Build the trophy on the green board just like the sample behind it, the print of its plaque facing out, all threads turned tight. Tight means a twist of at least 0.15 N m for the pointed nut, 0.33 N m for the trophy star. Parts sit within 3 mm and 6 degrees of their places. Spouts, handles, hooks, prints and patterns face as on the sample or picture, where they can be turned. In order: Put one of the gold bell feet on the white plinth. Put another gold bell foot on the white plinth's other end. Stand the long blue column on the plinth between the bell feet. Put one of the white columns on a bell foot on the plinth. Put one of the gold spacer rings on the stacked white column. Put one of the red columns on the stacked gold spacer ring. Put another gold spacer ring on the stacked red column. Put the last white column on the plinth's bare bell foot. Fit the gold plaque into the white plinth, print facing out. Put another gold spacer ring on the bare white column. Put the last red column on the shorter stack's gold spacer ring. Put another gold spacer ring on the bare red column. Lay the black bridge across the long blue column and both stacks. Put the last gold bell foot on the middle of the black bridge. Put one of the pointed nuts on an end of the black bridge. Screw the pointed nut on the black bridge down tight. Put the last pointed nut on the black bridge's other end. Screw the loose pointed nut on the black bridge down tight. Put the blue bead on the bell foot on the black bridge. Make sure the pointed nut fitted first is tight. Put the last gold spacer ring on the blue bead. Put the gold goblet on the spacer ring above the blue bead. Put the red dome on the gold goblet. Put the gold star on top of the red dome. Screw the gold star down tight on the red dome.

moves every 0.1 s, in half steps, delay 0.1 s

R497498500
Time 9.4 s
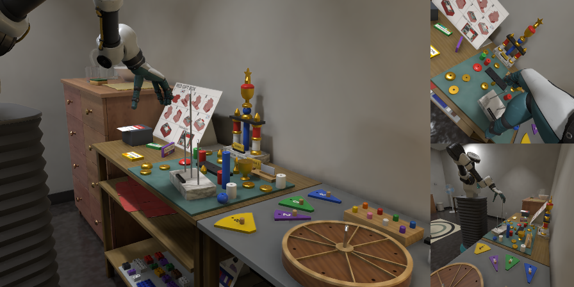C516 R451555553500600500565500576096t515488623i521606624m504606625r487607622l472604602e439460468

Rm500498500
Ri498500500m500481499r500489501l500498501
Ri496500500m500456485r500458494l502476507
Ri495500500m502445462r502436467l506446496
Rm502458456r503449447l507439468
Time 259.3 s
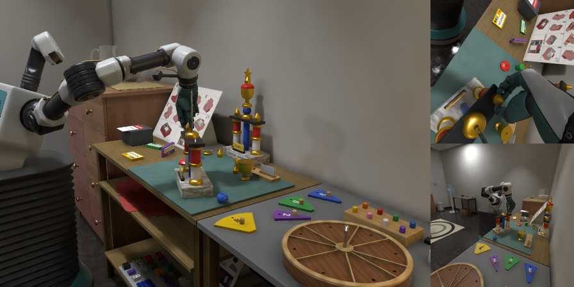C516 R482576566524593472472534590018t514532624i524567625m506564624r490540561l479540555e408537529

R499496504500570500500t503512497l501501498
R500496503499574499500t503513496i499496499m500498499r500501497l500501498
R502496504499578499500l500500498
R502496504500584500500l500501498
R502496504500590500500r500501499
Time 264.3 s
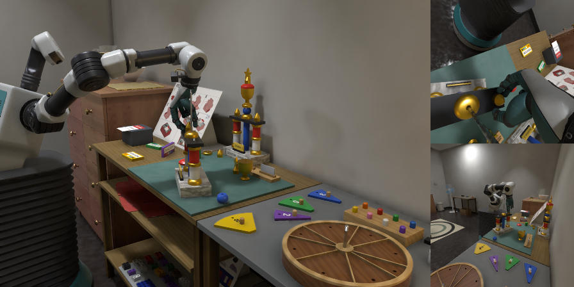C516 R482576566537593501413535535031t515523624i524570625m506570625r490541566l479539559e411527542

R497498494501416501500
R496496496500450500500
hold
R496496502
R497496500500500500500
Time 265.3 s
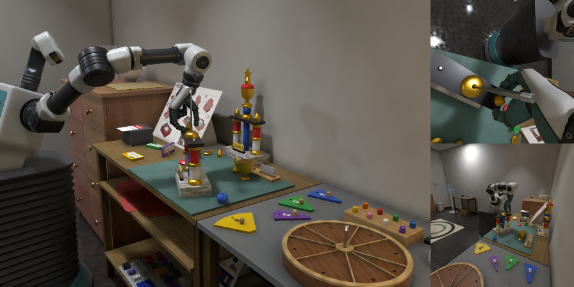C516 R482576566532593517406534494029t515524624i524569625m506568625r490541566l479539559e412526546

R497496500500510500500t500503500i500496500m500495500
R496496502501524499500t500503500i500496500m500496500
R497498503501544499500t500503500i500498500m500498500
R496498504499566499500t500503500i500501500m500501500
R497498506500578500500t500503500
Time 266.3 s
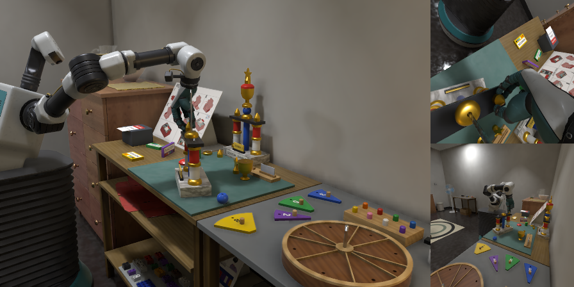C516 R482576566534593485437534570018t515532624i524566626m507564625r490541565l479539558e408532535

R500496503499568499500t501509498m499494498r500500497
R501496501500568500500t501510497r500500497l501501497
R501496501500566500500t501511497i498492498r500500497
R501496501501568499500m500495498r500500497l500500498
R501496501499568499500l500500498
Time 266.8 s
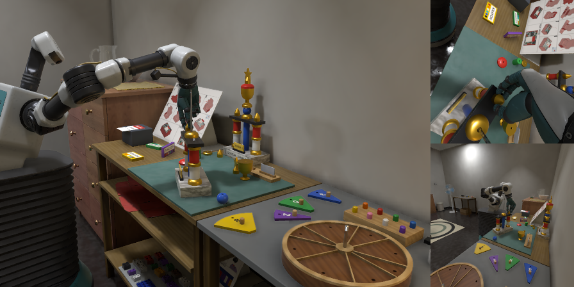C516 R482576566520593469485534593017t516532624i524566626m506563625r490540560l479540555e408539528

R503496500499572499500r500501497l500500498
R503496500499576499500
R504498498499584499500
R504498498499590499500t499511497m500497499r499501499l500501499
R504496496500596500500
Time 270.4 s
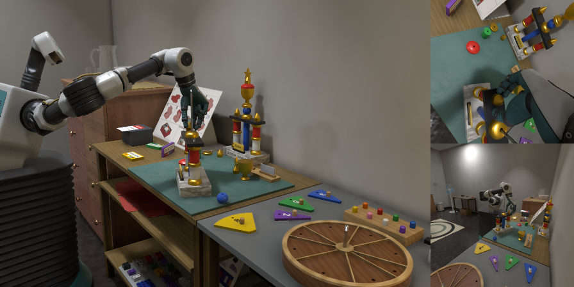C516 R483576566502593463535534587031t515524624i524570625m506569625r490540563l478539557e408543526

R489496498500394500500r500500502
R490496496500398500500r500500502
R491496495500400500500l500500501
R491498495501400499500
R493498496501400499500
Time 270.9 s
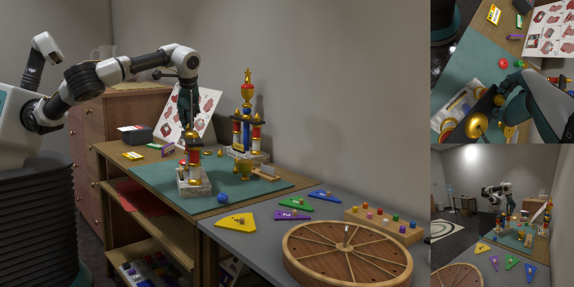C516 R482576566529593477456535583031t515524624i524570625m506569625r490540566l479539559e408532534

R494496497500430500500
R496496499500466500500
hold
hold
hold
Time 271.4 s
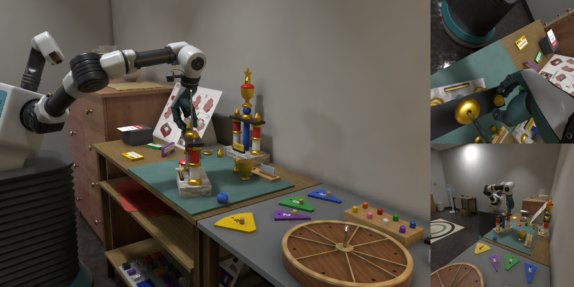C516 R482576566536593491427534559031t515524624i524570625m506569625r490540566l479539559e409529538

hold
R496498496500458500500
R496498493500416500500
R496496493500396500500
R496496496500406500500
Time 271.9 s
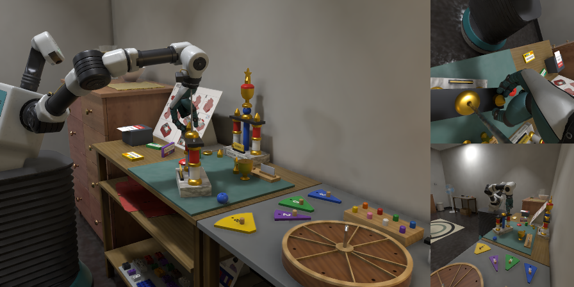C516 R482576566536593507409534523030t515524624i524570625m506569625r490540566l479539559e411527543

R496496496500440500500
hold
hold
R497496500499500499500
hold
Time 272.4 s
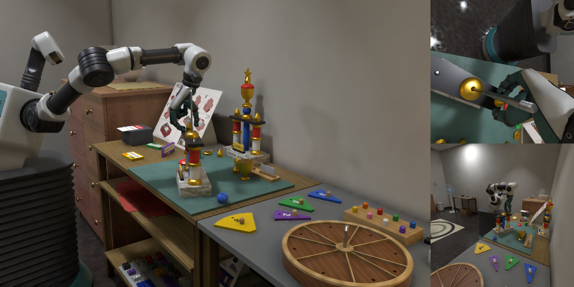C516 R482576566533593516406534498031t515524624i524570625m506569625r490540566l479539559e412526546

Rt500505500i500495500m501496500
hold
R496496499i500495500
Rt500504500m500496500
Rt500504500i499500500m500496501
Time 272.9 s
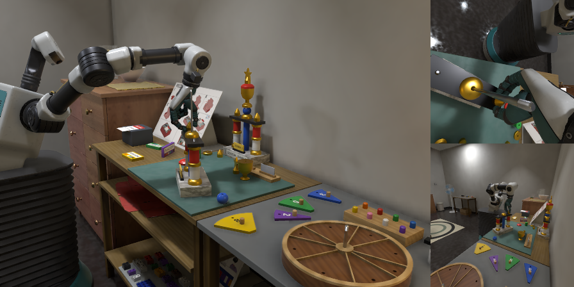C516 R482576566533593516406534498021t515529624i524566626m507565625r490540566l479539559e412526546

Rt500504500m500499500
Rt500501499i500498499
R497498500t500506498i500495499m499497498r500500499l500500499
Rt501510497i500493499m499494498r500500497l501500497
Rt501512497i499493499m499493498
Rt500507498i499496499m500496499r500500497l501501497
Rr500500497l501500497
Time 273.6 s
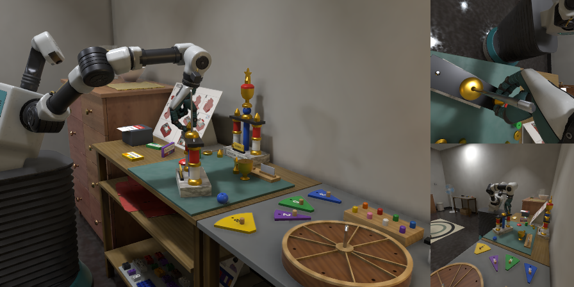C516 R482576566533593516406534498018t515531624i524564626m506564625r490540563l479539556e412526546

R497498500500512500500l500500498
R496498502500532500500r500500497l500500498
R496498504501556499500
R497498506501574499500t502509498i499495499m500495498r500501497l500501498
R497498506500582500500t501508498i499496499l500501498
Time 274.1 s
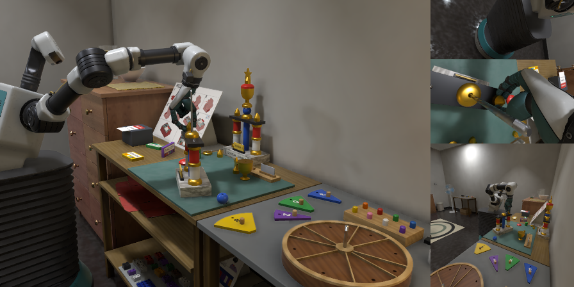C516 R482576566537593505410534528018t515531624i524564625m506564625r490540559l479540553e411527543

R500498506500582500500t501509498i499495499r500501498
R500498506499580499500t501510497i499494498m500494497l500501499
R502498504500576497500m500493497r499501499l500501499
R502498504501572499500i499493498
R503498503501568499500r500501499
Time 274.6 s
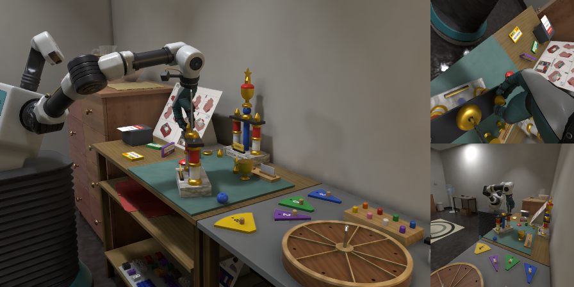C516 R482576566532593481446534577018t516532624i524565625m507565625r490541557l478541551e408532534

R503498503499568499500r500501499
R504498501499566499500
R503498500499566499500
R503498500500568497500
R504498498500570497500
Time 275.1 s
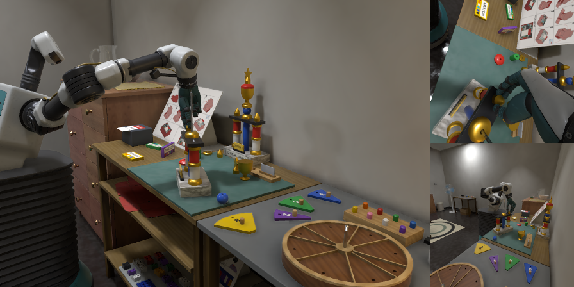C516 R482576567516593467496534594018t516531624i524565625m507564625r490542556l478541551e408539528

R504498498499574499500
R506498497499580499500
R506498497499588499500
R505498494499594499500
R505498494497596500500t499511497m499495498r500501500
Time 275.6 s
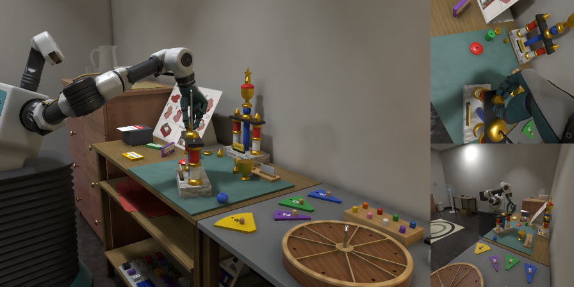C516 R483576567491593464557534575018t516531624i524564625m507563624r490542556l478541551e409546525

R505498491497596500500
R504496490499598499500
R503498491499578499500
R501498493499544499500
R498498496497516500500m501498500
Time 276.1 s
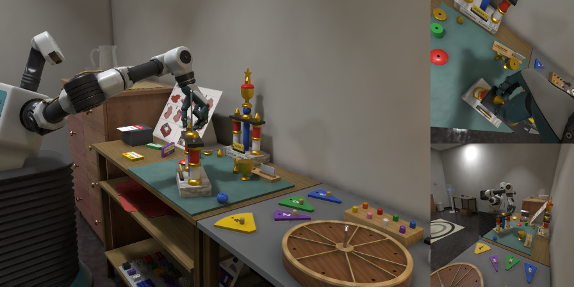C516 R483576566471593477591534523017t516530624i524564625m506561624r490543556l478541551e409542527

R498498496
hold
R498498496499504499500
R498498493499536499500
R498498490499570501500
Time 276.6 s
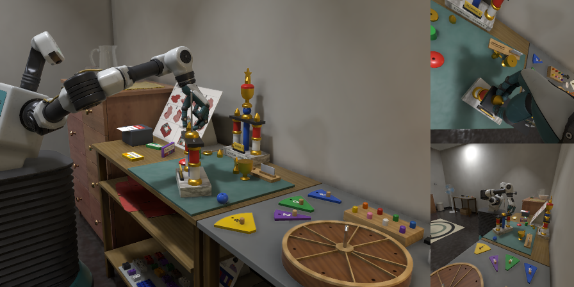C516 R483576566469593480593534514017t516530624i524563625m507562624r490543556l478541551e409541528

R498498490499586501500t498512496
R497498492497578500500
R498498493497550500500
hold
hold
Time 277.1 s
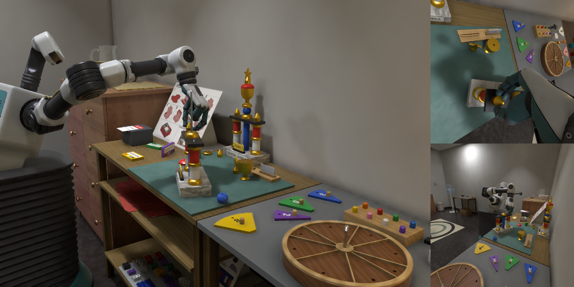C516 R483576566463593497588534467017t514530624i524562625m507562624r490543556l478541551e409534533

R496496496500500500500t501513496i499496499
hold
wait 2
Rt500507499i500498500m500499500
Rt500499500i500499500m500499500
Rt500498500i500502500m500502500
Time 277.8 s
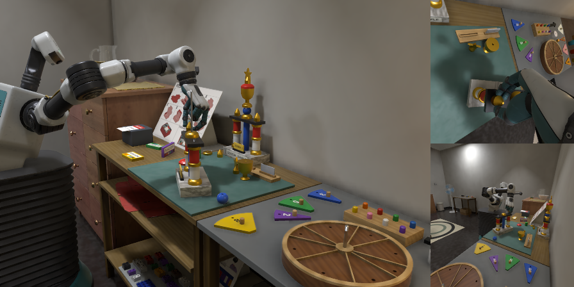C516 R483576566463593498588534466018t515529624i524563625m507562625r490543556l478541551e409535532

Rt500496500i500504500m500505500
Rt500496500i500505500m500506500
hold
Ri500502500m500503500r500498503l500500502
Ri500502500l500500503
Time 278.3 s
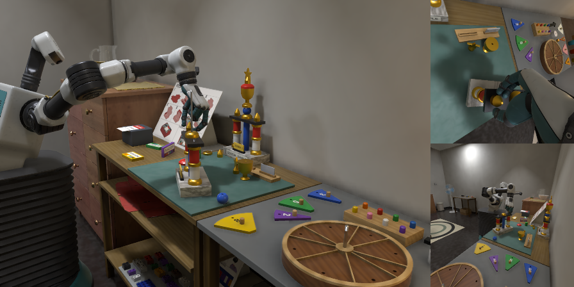C516 R483576565463593497588534466028t515524624i524568625m507568625r490543557l478541551e409535532

R496496502500486500500r500498503
R497496503500460500500r500500502
R496496504500430500500l500499501
R495498506500404500500r500500501
R495498506500390500500r500500501
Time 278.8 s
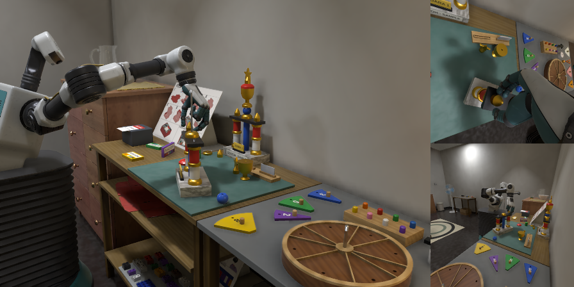C516 R483576566467593482594535504030t515524624i524569625m507569625r490541560l478541554e409539529

R493496507500382500500l501499501
R492496506500382500500
R490496505500382500500
R490498502500382500500
R489498500500386500500
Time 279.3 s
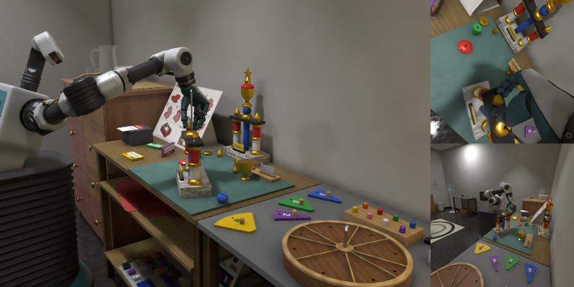C516 R483576566496593462547535581030t515524624i524569625m507569625r490541561l479540555e409545526

R489496498500390500500
R489496498500392500500
R490496496500394500500
R490496496500396500500
R491496495500396500500
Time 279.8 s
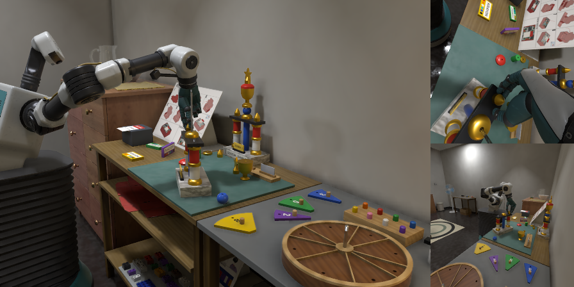C516 R482576566527593473466535587030t515524624i524569625m507569625r490541561l479540555e408535531

R491498495501394501500
R493498496501410501500
R496496499500446500500r500500501l500500501
hold
hold
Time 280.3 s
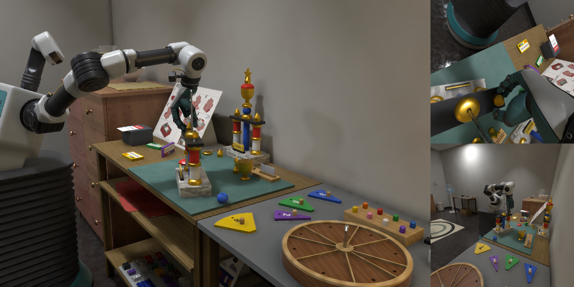C516 R482576566536593493423534553030t515524624i524569625m507569625r490541562l478540556e410529539

Rm500501501r500500502l500500501
R496498499500496500500l500500502
R496498496500462500500r500500502l501499502
R496496493500424500500r500500502l500500502
R496496493500402500500l501500501
R497498494500402500500r500499501l500500501
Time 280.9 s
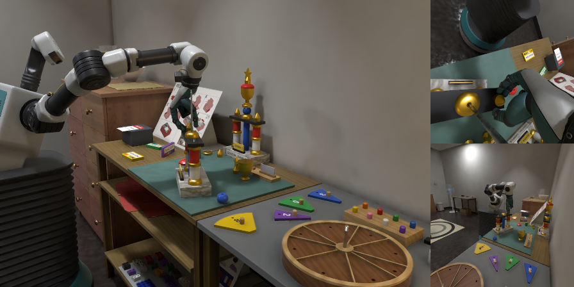C516 R482576566537593505410534526031t515524624i524569625m507570625r490541565l478539559e411526544

R497498497500432500500
R496496499500468500500
hold
hold
hold
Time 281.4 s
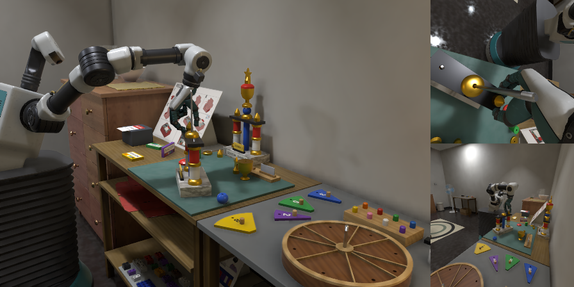C516 R482576566532593519407534489031t515524624i524569625m507570625r490540566l478539559e412525547

Rt500505500i500495500m499494500r500500501
hold
Ri500495500m500494500
Rt500504500i500495500m500494500
Rt500504500i500495500m500494500
Rt500504500i499500500m500500499
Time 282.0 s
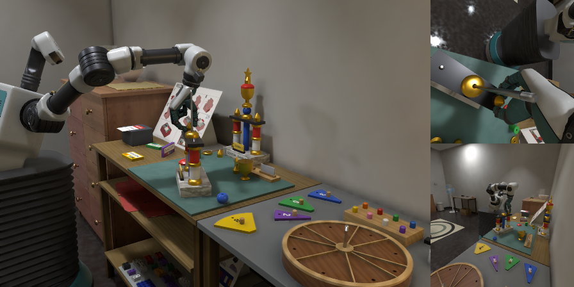C516 R482576566532593519406534490019t515529624i524564626m506563626r490540566l478539559e412525547

R499498499t501503499i499498499m500497498r500500499
Rt501508497i499495498m500495497r500500498l501500498
Rt501512496i499492498m500491497r500500497
Rt501511497r500500497l501500497
Rr500500497
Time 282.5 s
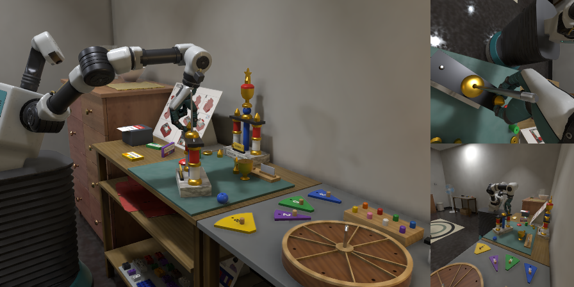C516 R482576566532593519406534490017t515531624i524563625m506563626r490540564l479539558e412526547

Rr500500497l501500497
R497496500501508499500i499494498r500500497
R497498500501530499500r500500497l500500498
R497498503500554500500r500500497l500500498
R499498504499574499500
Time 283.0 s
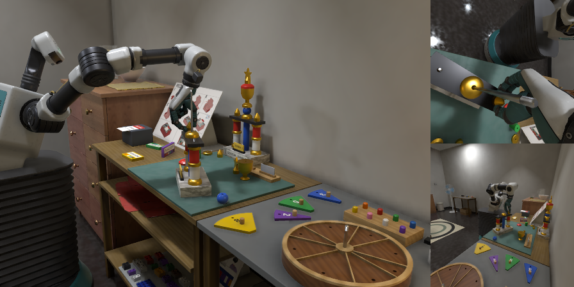C516 R482576566533593515406534501017t514530624i524562625m507563626r491540560l479539554e412526545

R500498506499586499500
R500498506500588497500r499501498l500501499
R502498504501586499500
R502498504501580499500
R503498503499576499500r500502499l500501499
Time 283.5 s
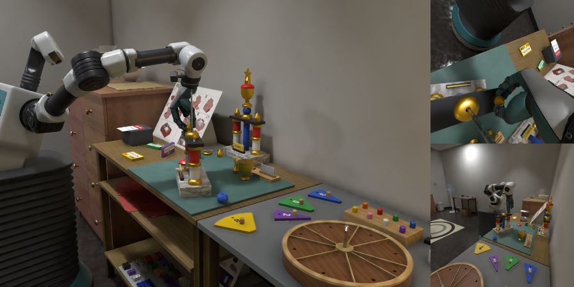C516 R482576566535593490428534560017t515531624i524563625m507564626r490540557l479540552e409530537

R503498503499574499500
R503498500499572499500
R503498500500570497500
R503498500500568497500
R504498498500570497500
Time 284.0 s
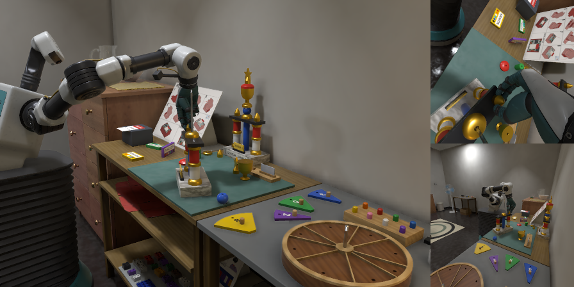C516 R482576567524593471474534590017t515531624i524563625m507563626r490542556l478541551e408537530

R504498498499572499500
R504498498499576499500
R506498497499580499500
R504498496499588499500
R505496494499594499500
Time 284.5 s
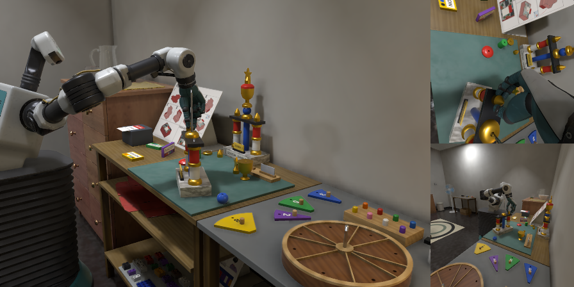C516 R483576567502593463533534588017t516531624i524563625m507563626r490542556l478541551e409545526

R504498493499598499500
R504496493499586499500
R501496493499552499500t498510497r499501499l500501500
hold
R498498496
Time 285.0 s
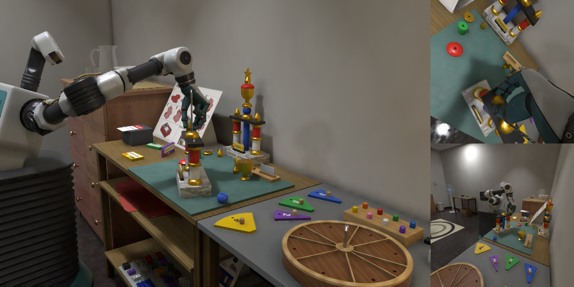C516 R483576566481593468578534553017t517531624i524563625m507562626r490542556l478542551e409545526

hold
R498498496500504500500
R498496493500532500500t497511496m499494497
R500496492499568501500
R501496490497592500500
